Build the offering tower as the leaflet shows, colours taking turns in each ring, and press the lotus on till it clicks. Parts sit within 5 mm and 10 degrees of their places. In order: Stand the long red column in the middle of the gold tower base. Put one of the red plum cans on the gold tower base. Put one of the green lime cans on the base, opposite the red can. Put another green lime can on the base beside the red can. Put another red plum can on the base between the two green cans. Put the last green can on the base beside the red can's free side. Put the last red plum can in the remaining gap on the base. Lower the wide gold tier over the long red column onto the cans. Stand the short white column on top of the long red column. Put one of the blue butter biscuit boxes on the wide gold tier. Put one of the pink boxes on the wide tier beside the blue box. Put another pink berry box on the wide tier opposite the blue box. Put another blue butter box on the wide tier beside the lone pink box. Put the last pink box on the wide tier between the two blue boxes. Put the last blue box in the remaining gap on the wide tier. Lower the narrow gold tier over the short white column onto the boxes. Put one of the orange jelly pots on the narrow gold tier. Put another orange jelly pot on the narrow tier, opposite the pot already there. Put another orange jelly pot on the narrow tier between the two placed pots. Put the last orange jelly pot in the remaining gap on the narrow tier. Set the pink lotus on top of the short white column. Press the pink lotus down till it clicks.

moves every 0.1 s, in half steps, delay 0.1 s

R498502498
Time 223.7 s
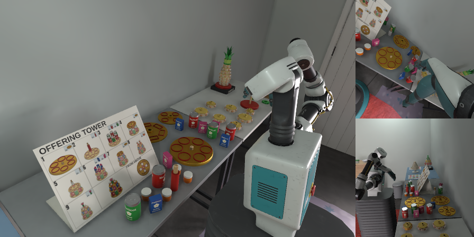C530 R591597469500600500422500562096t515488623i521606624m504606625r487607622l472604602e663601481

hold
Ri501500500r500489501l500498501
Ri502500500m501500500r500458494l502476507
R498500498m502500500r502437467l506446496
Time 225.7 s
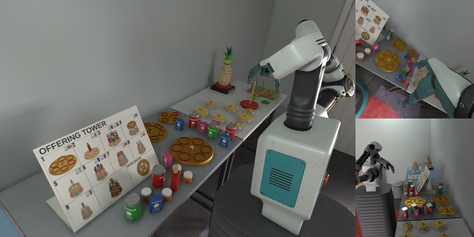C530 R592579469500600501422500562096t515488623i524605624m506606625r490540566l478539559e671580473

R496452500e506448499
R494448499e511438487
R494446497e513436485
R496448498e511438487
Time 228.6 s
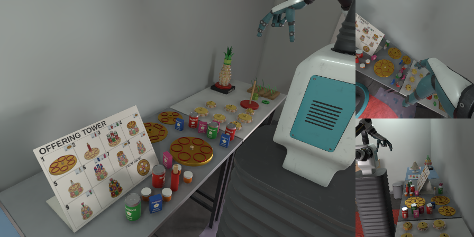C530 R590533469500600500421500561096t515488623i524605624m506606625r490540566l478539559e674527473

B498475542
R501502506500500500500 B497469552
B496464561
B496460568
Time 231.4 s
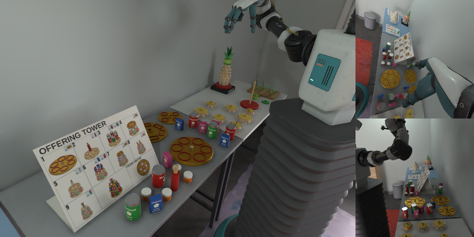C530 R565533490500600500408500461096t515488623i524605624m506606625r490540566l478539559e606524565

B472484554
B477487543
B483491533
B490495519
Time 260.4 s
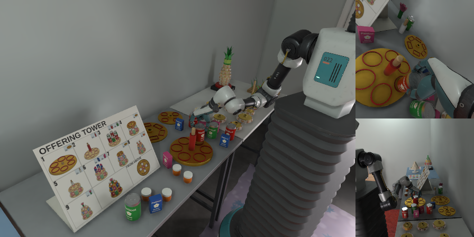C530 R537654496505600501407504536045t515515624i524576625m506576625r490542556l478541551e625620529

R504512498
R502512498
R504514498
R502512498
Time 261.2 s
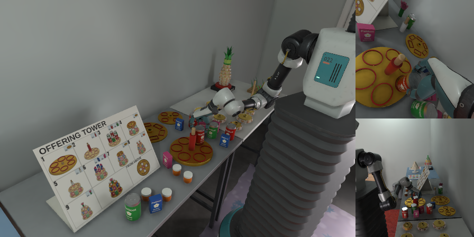C530 R537655495505600501407504536045t515515624i524576625m506576625r490542556l478541551e626620528

hold
hold
R502496498
R502492498
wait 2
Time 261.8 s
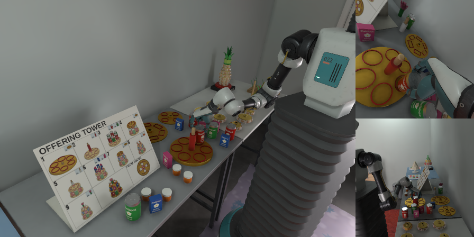C530 R537654495505600501407504536045t515515624i524576625m506576625r490542556l478541551e625620528

hold
hold
R504500500
R506502503500500498500
R508504505
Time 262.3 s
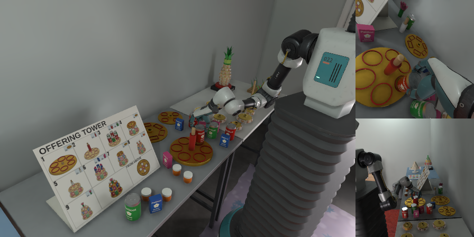C530 R537654496505600501407505536045t515515624i524576625m506576625r490542556l478541551e625620529

R506504505500500496500
R504506502
R502510500t500521496m501490497r500501499
R504514498
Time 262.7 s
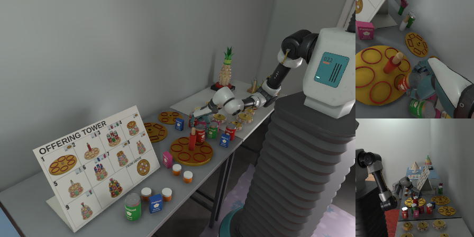C530 R537655496507600501407506536045t515515624i524576625m506575625r490542556l478541551e625619529

R502500498
R504498502
hold
R504500500
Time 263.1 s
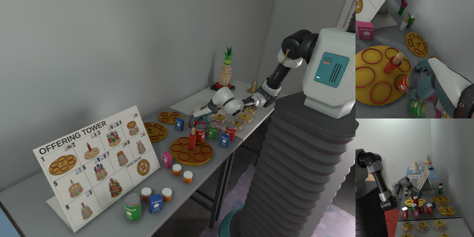C530 R537655496507600501407506536045t514515624i524576625m507575625r490543556l478541551e625619529

hold
hold
R502496498
R502492498
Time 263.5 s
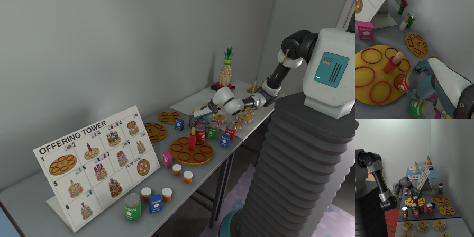C530 R537655496507600501407506536045t514515624i524576625m507575625r490543556l478541551e625619530

R502492498t502521497m500490498
hold
hold
hold
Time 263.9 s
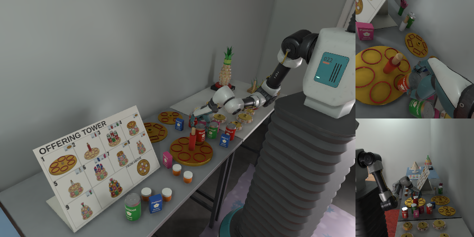C530 R537654496507600501407506536045t514515624i524576625m507576625r490543556l478541551e624619530

R502500498500500498500
R500502496502500496500t503521496
R499502494505500494500
R499504494505500494500
R500504496505500494500
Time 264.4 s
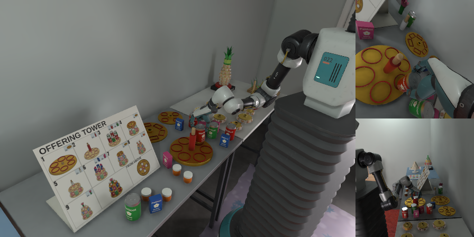C530 R537654496509600502407508536045t515515624i524576625m507575625r490543556l478541551e623620528

R502508498
R502508498
R502510498
R502512498
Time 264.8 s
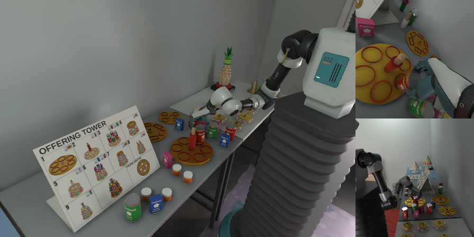C530 R537655496512599504407510536045t516515624i524576625m507575625r490543556l478541551e623621525

R502500498
R504498500
hold
hold
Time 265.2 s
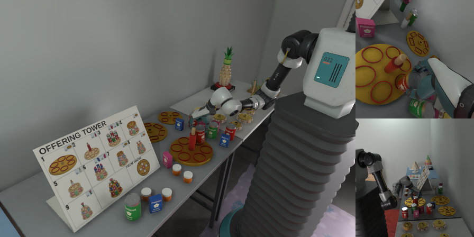C530 R537655495512599504407510536045t516515624i524576625m507575625r490543556l478541551e622621525

hold
hold
hold
R502496500
R502492498
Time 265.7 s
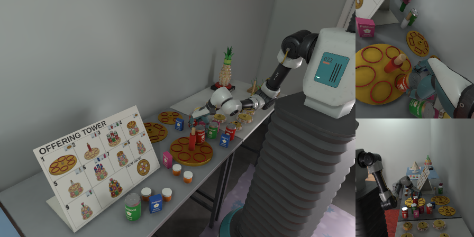C530 R537655495512599504407510536045t516515624i524576625m507575625r490543556l478541551e622621525

R502492498
hold
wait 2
R504500500500500502500
R504502500498500504500
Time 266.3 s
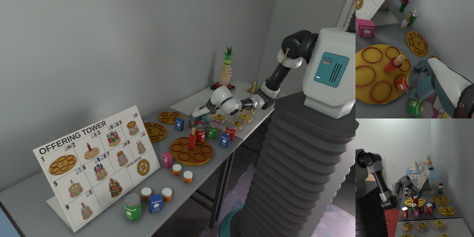C530 R537654495512599504407510536045t516515624i524576625m507575625r490543556l478541551e622621526

R504506500
R502510500
R502514500498500502500
R502514498
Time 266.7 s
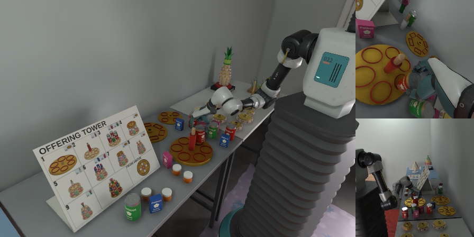C530 R537655496510599503407508536045t516515624i524576625m507575625r490543556l478541551e623621527

R502500498500500500500
R504498500t499521496
hold
hold
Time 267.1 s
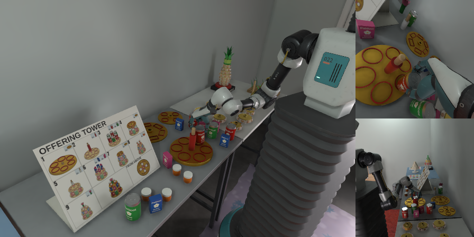C530 R536655495510599503407509536045t516515624i524576625m507575625r490543556l478541551e623621527

hold
hold
R502496500
R502492498
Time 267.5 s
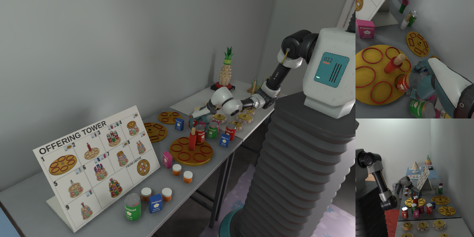C530 R537655496510599503407508536045t515515624i524576625m507575625r490543556l478541551e623621527

R502492498
hold
hold
hold
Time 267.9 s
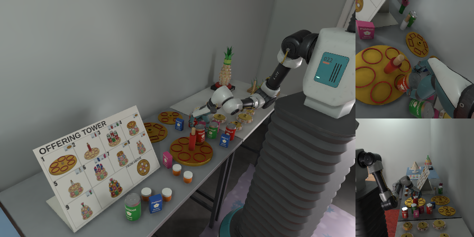C530 R537654496510599503407508536045t515515624i524576625m507575625r490543556l478541551e623620527

hold
R502502498498500502500
R502506498t502521497m499490497
R504510500
R504514500
R504514498
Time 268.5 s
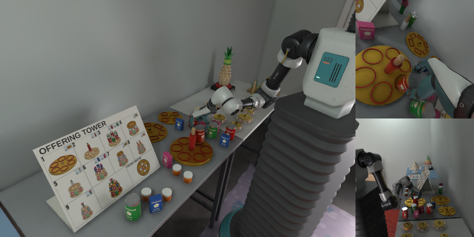C530 R537655496509600502407508536045t515515624i524576625m506575625r490543556l478541551e624620528

R502500498
R504498500
hold
hold
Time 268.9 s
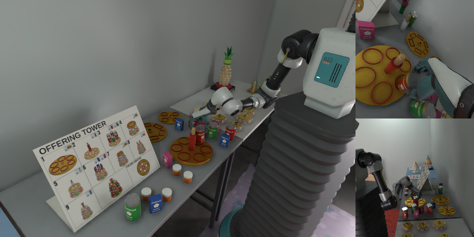C530 R536655495509600502407508536045t516515625i524576625m506575625r490543556l478541551e623620528

hold
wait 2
R502496498
R502492498
R502492498t500522496
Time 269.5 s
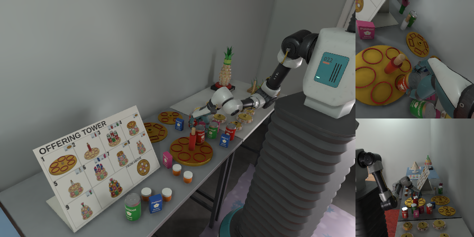C530 R537655495510600502407508536045t516515625i524576625m506575625r490543556l478541551e623620528

hold
hold
hold
R504498500497502512500
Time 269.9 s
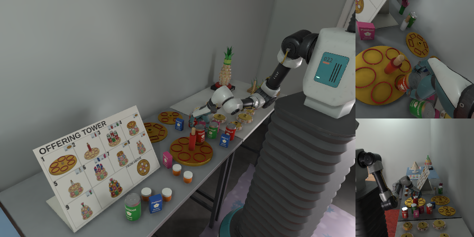C530 R537654495509600502407508536045t515515624i524576625m506575625r490543556l478541551e623620528

R504494500492502519500
R506494499492500519500
R504494498
R502498498
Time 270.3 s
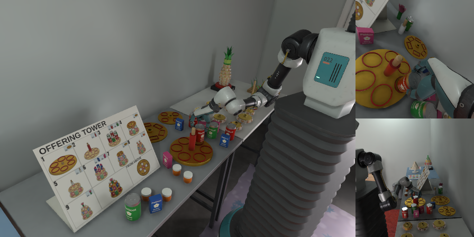C530 R537653495500600498407501536045t515515624i524576625m506575625r490543556l478541551e627619531

hold
hold
hold
hold
R502502498
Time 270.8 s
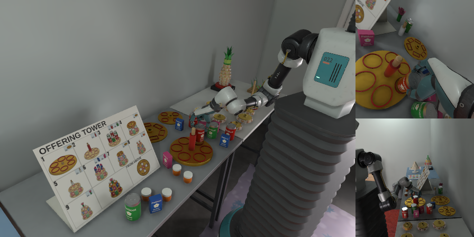C530 R536653495500600498407500536045t515515624i524576625m506575625r490543556l478541551e627619531

R502506496
R502508496
R504510498
R504510498
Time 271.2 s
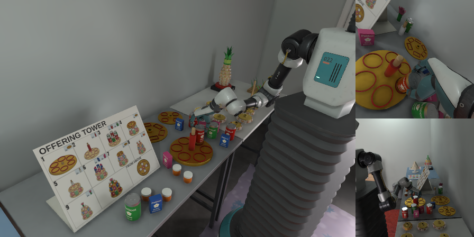C530 R536654495500600498407500536045t515515624i524576625m506575625r490543556l478541551e628619530

R504510498
R502510498
R502510498
hold
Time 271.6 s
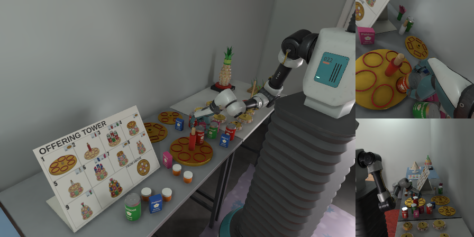C530 R536656495499600498407500536045t515515624i524576625m506575625r490543556l478541551e629620529

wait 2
R504504500t501511499i499495500m500495499
Rt501500500i500500501m500499500
Rt500498500i500502500m500502500
Rt500496500i500504500m500504500
Rt500491500i500510500m500511500r500499502l500499502
Ri500510500m500511500r500497503l500498505
